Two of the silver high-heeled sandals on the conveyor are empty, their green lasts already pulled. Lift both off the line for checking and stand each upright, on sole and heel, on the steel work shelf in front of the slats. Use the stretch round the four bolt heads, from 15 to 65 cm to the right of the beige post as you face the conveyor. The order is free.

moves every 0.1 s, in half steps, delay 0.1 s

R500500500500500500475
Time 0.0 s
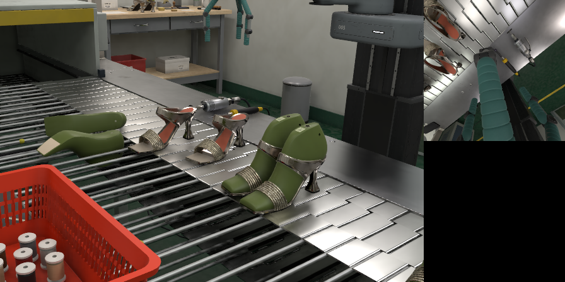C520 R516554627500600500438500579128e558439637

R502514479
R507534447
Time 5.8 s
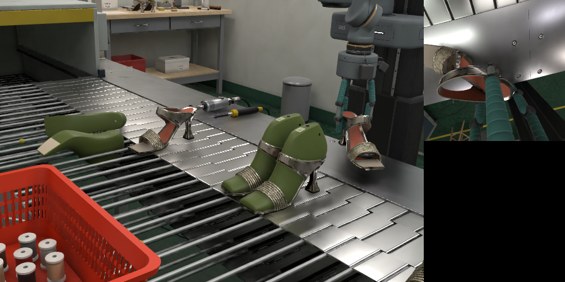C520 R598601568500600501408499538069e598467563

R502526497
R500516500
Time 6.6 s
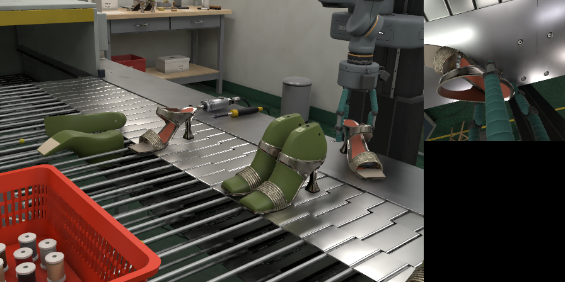C520 R599606567500600500408500538082e599474559

hold
hold
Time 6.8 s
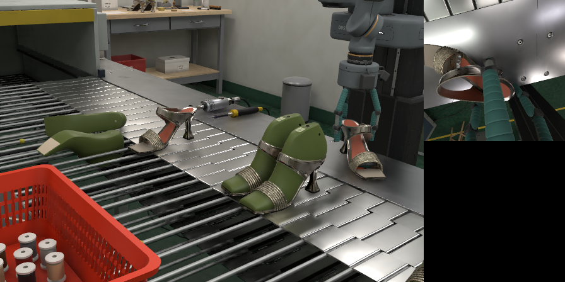C520 R599606567500600500408500538099e599474559

hold
hold
R500492500
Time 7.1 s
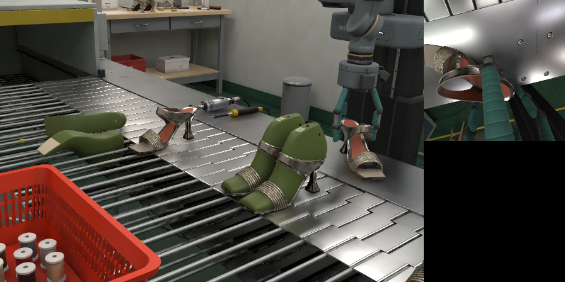C520 R599606567500600500408500538103e599474559

R500464500e498460532
R497434505e490432565
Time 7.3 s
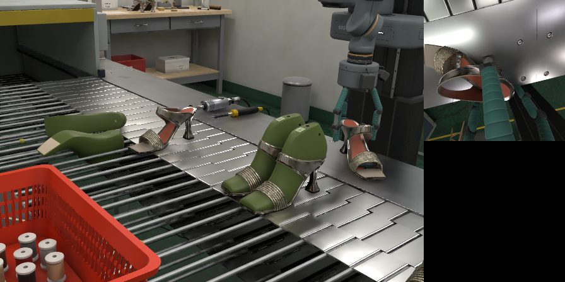C520 R599606567500600500408500538103e599473560

R487416520e478416587
R470418535e462422597
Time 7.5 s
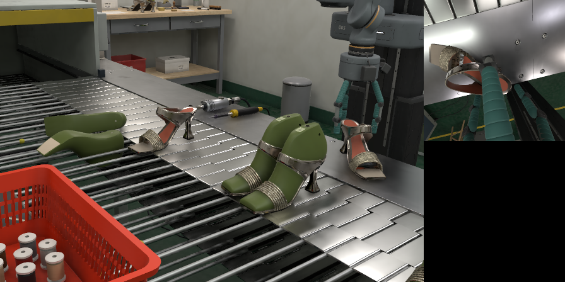C520 R599599567500600500408500538103e598466566

R439440541500500500500
R412464542500502500500
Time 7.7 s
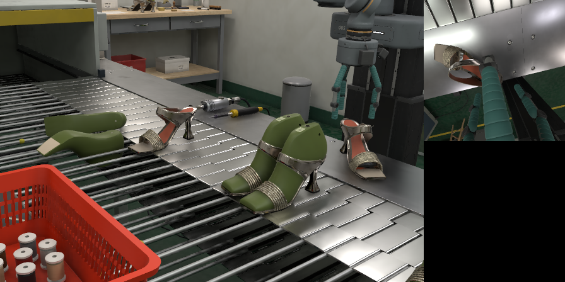C520 R596590570500600500408500538103e595457577

R397482535500512500500e414494589
R392492529502522501500e419506586
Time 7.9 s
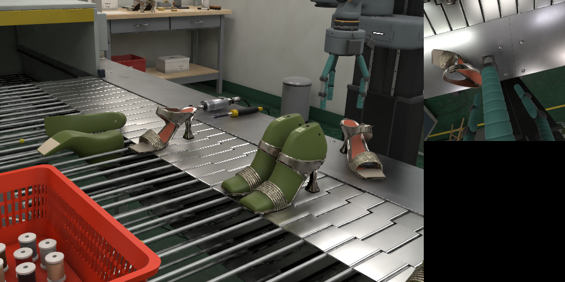C520 R587585575500600499408500539103e586453584

R391496526500528500500e421510558
R389502520500530500500
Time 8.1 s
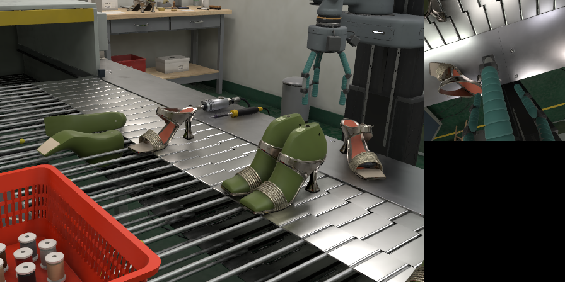C520 R575584578500600500411500545103e578454594

R388504510500530500500
R387504514502532501500
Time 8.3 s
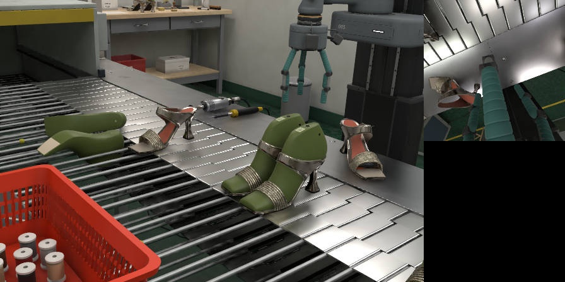C520 R564584580500600499416501555103e569454598

R388502517501534503500
R390504513501534503500
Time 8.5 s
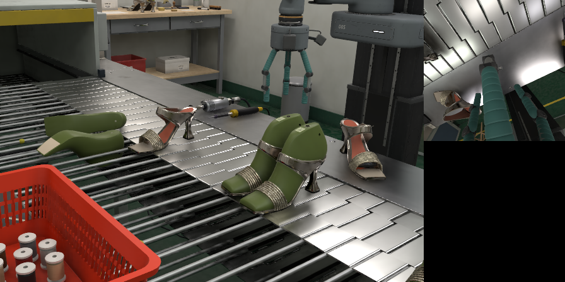C520 R551585581501600500423501564103e561456601

R390504511501534503500
R390504511499534502500
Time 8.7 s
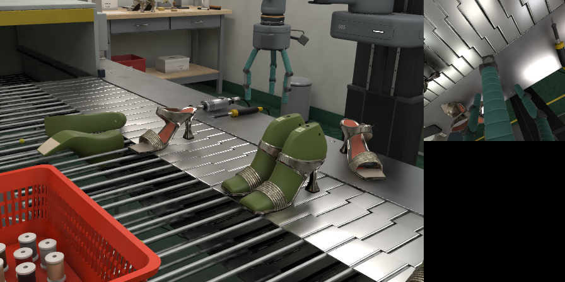C520 R540585583501600500432501573103e554458604

R389502512499534502500
R387502514501534503500
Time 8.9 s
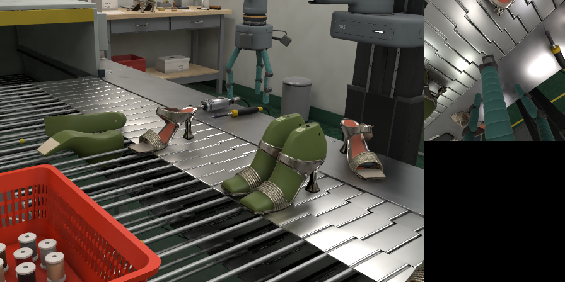C520 R528586584501600500442501582103e547461607

R389502515501532503500
R392500515501530503500
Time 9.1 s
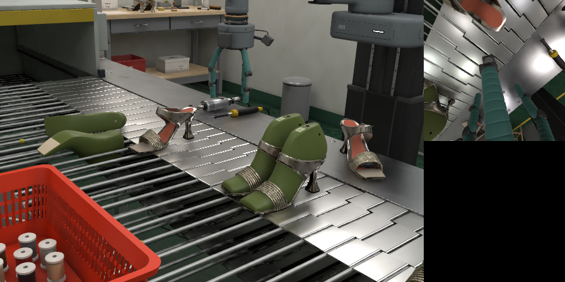C520 R516586586501600500453501588103e541464609

R392498517501528503500
R396496520501526503500
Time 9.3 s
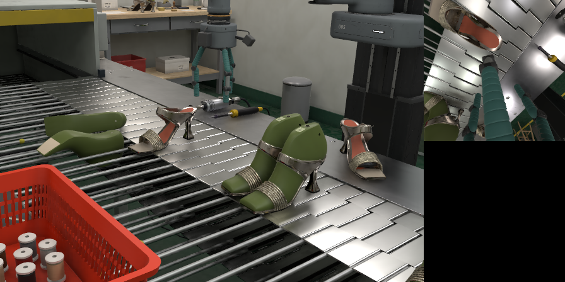C520 R504586587501600500463500593103e535468611

R406496519499524502500
R425496515499518502500
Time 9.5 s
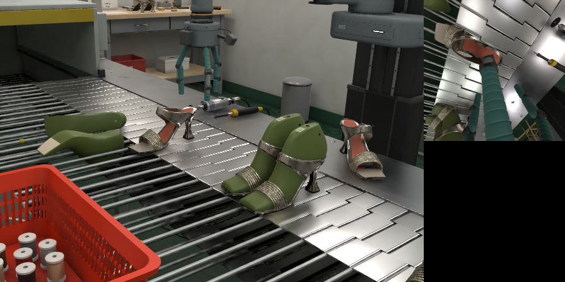C520 R493586590501600500473500596103e530473613

R460498509
hold
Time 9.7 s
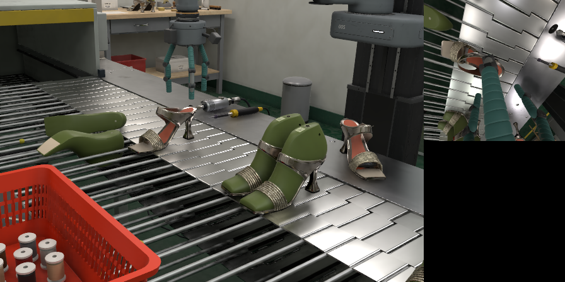C520 R484585592502600500481500598103e527477614

hold
R501498498501500503500
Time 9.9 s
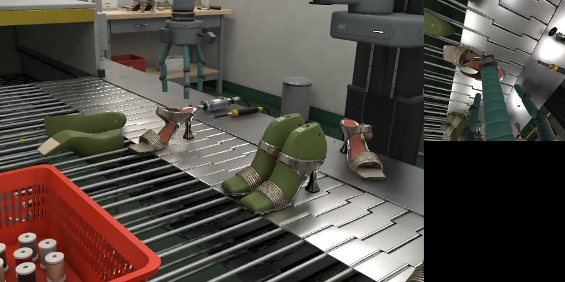C520 R483585592501600500481500598103e526478615

R498500499
hold
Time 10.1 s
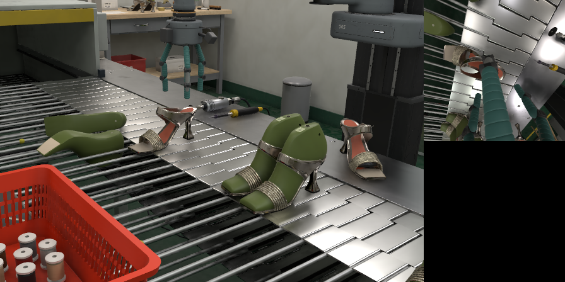C520 R483585592500600500481500598103e526478614

R500512500
R501542498
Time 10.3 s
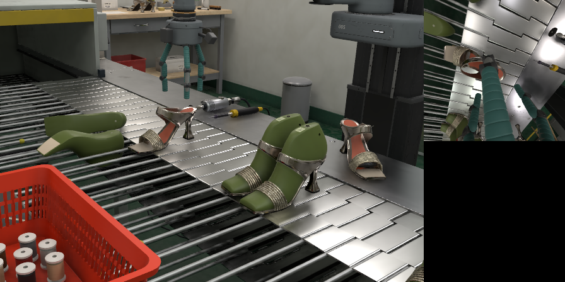C520 R483585592500600500481500598103e526478614

R501572498500502500500
R501580498
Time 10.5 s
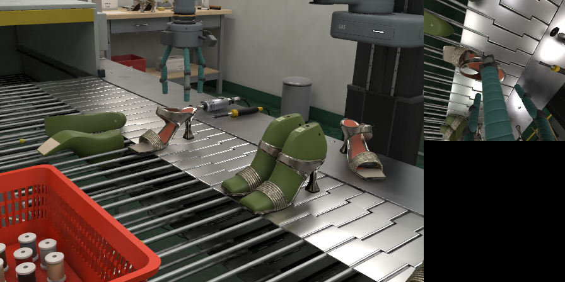C520 R483589592500600500481500598103e525480614

R500572500499502502460
R500558500499500502460
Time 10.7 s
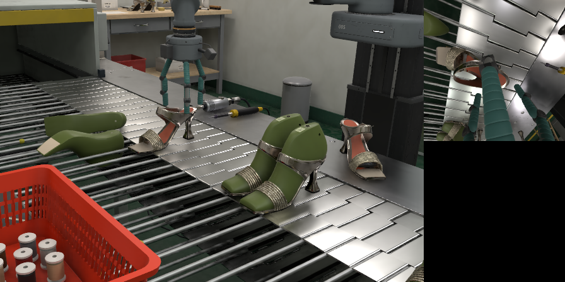C520 R483598592501600500482500598103e524486613

R500542500500500500460
R498522499500500500460
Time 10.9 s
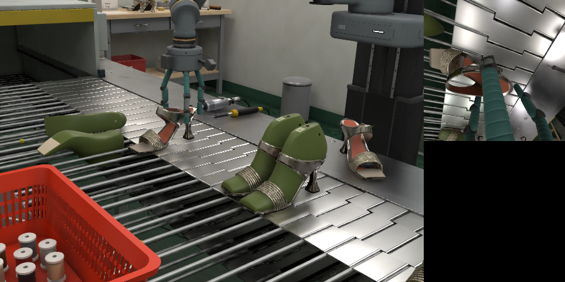C520 R483604592500600500482500598096e523491612

R500506500499500502460
R500498500499500502460
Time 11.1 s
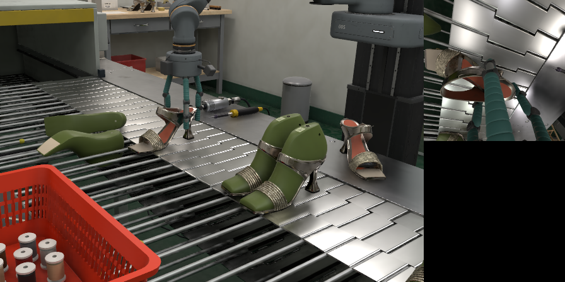C520 R483607592501600500482500598080e522494612

R500498500500500500460
R498500499500500500490
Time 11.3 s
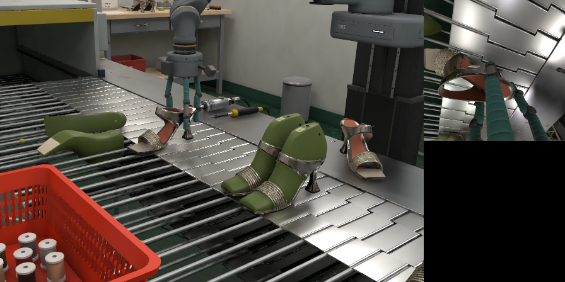C520 R483607592500600500482500598072e522493612

R500492500500500500490
R506468502500500500490
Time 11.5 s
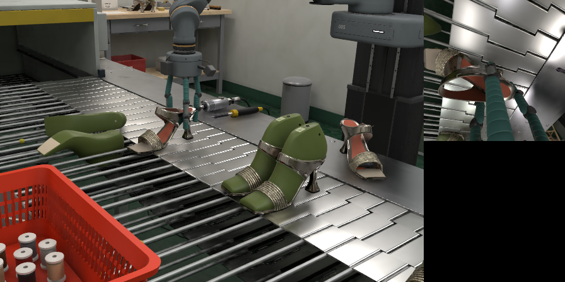C520 R483607592500600500482500598070e522494612

R518452502499498502500
R547456505499492502500
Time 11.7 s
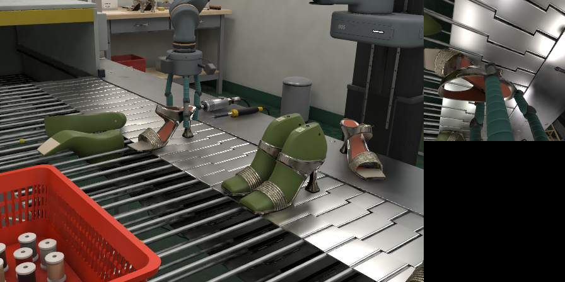C520 R483605592500600500482500598070e523491612

R562472508500490500500
R543486504501494498500
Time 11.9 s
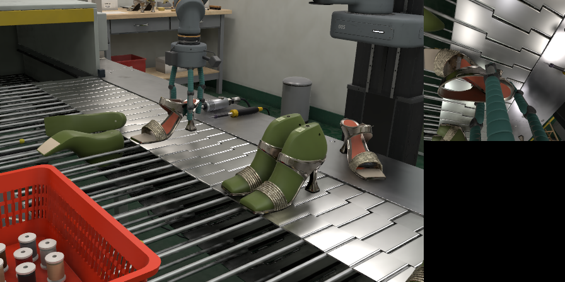C520 R488600592499600500480500598069e525484613

R513496502
hold
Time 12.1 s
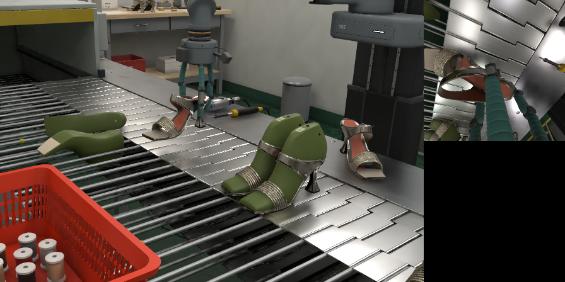C520 R493598593499600500477500597069e527480613

hold
hold
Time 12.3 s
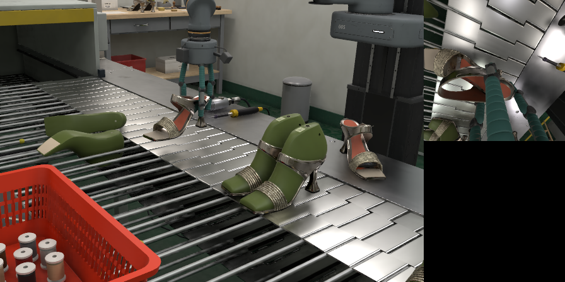C520 R493598593500600500477500597069e527480612

R539490507499488502500e521478512
R579484514499474502500e539454514
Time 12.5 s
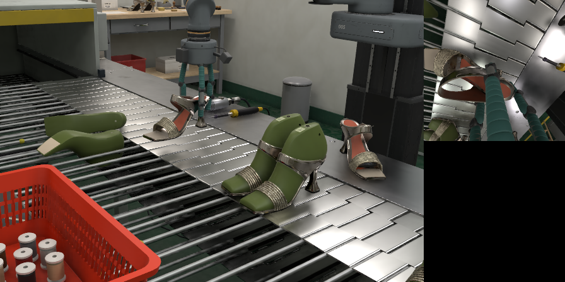C520 R493598593500600500477500597069e527480612

R604478521500466500500e546442507
R605474522499464497500
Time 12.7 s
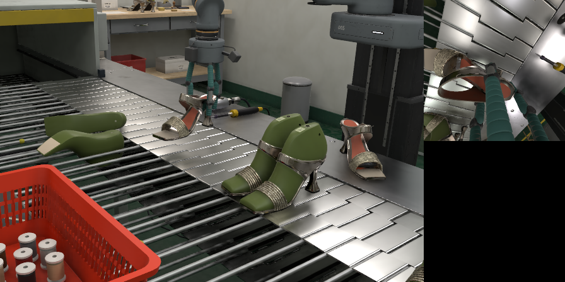C520 R501597594499600500468500595069e531475614

R600478519501462498500
R598482519501460498500
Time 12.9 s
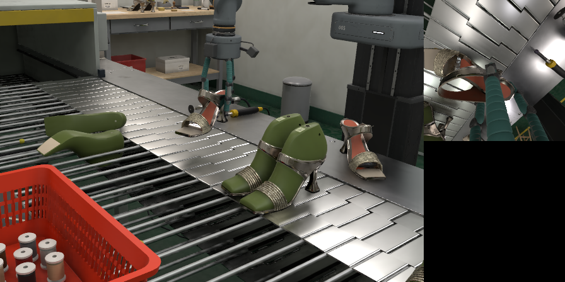C520 R512594596499600499456500590069e536469615

R598488519501462498500
R598496519501462498500
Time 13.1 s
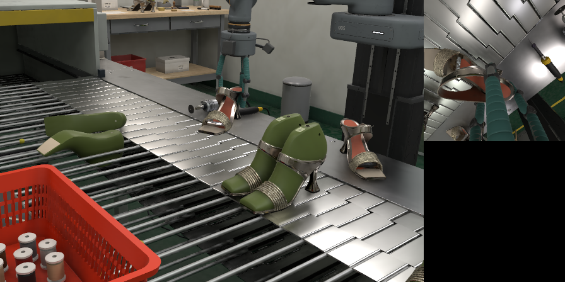C520 R523592598498600499443500582069e542464614

R599504518501462498500
R597510517501462498500
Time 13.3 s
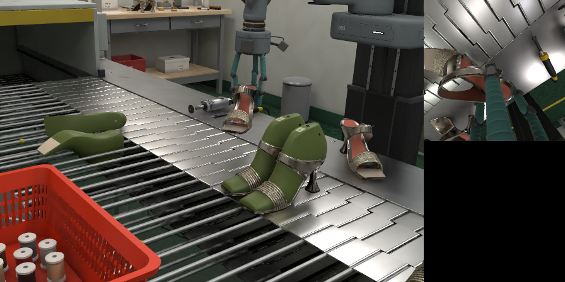C520 R533592600498600499432499573069e546461613

R600516519501462498500
R602522520501462498500
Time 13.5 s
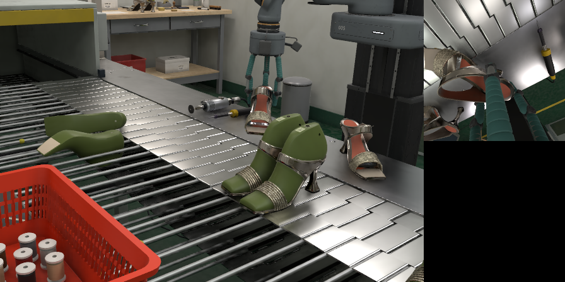C520 R544593602499600499422500562069e551460611

R595528520501466498500
R579532512501472498500
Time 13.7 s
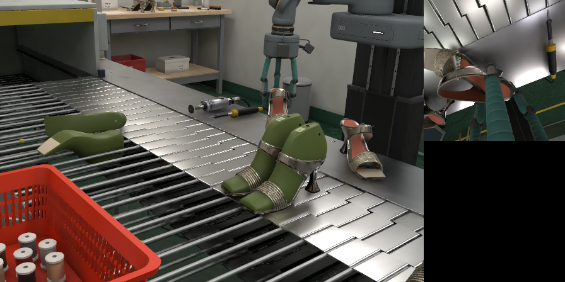C520 R555595605499600499414499551069e557462607

R557536509501484498500
R534538506499492497500
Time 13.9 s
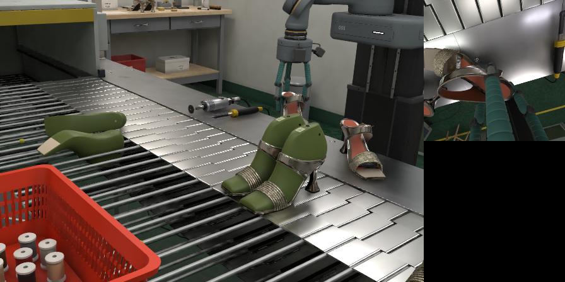C520 R563598606499600500409499541069e562465601

R513536502
R503528499
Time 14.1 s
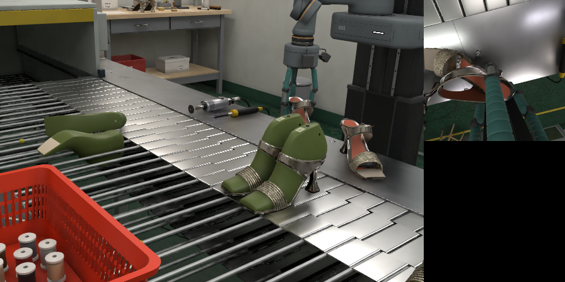C520 R568602607499600500407499538069e564470597

R500514500
R500504500
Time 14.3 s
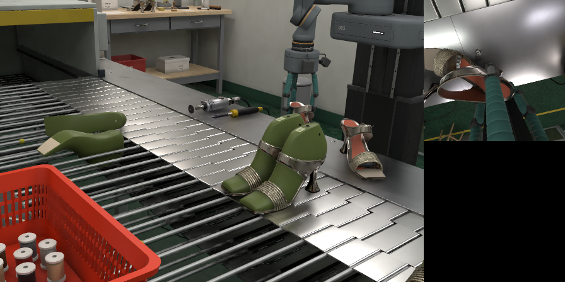C520 R568606607500600500407500538069e564474596

hold
hold
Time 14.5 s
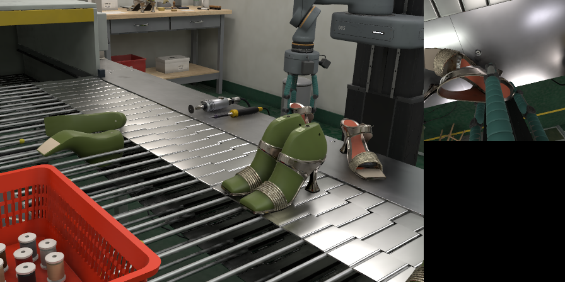C520 R568606607500600500407500538069e563474596

R500502500500500500532
hold
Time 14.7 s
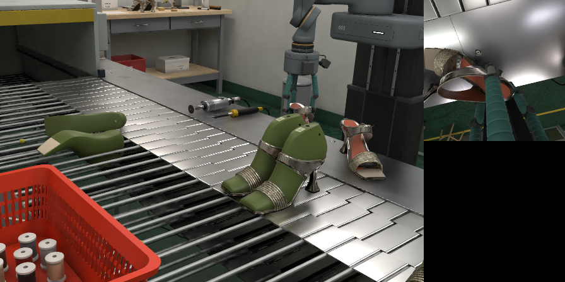C520 R568606607500600500407500538069e563474596

R500500500
hold
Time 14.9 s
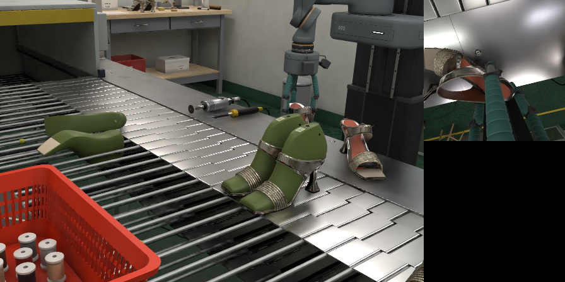C520 R568607607500600500407500538078e563475596

hold
hold
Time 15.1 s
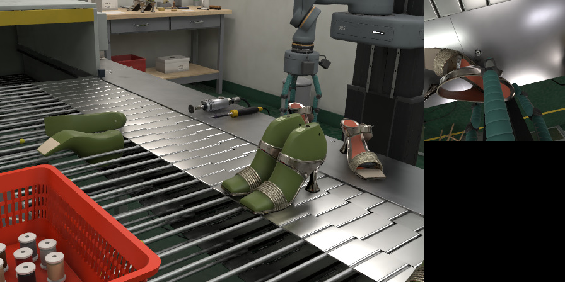C520 R568606607500600500407500538095e563475596

hold
hold
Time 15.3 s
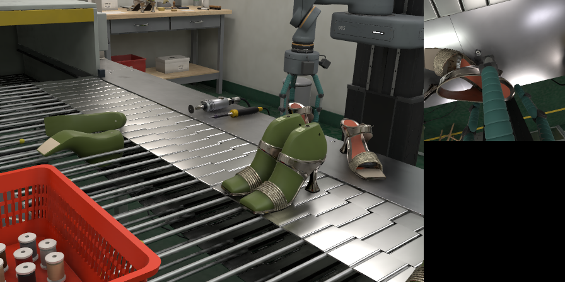C520 R568606607500600500407500538103e563475596

R500482500
R500452500e518444541
